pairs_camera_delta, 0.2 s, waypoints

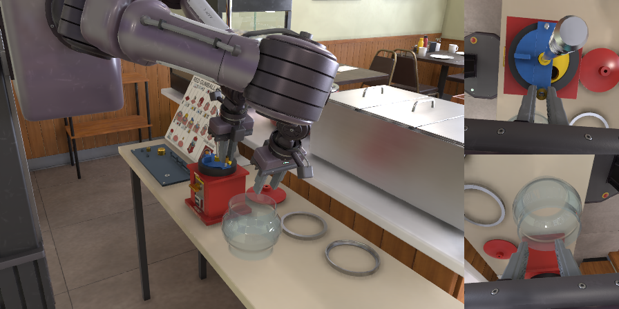R 80 73 933, -23 69 69, -86 18 -47, 37. L -16 5 1085, -14 81 57, 86 -19 48, 14. Base. Camera 618, 1 -92 -39

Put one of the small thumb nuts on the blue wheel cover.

R: position x=+0 y=+0 z=+0 | L: position x=+0 y=+5 z=+3 rotation rx=+0.0 ry=+3.2 rz=+1.4 grip=-14 | base forward=+0 left=+0 turn_left=+0.0
